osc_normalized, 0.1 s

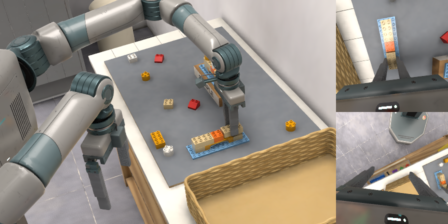R 494 -169 1039, 0 0 -100, 0 100 0, 128. L 657 331 800, 0 0 -100, -56 83 0, 30. Base. Camera 967 -985 1931, -29 74 -61, 95 27 -13

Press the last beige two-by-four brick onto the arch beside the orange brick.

[0.000, 0.000, 0.000, 0.000, 0.000, 0.000, -1.00, 0.000, 0.000, -0.007, 0.000, 0.000, 0.000, 1.00, 0.000, 0.000, 0.000]
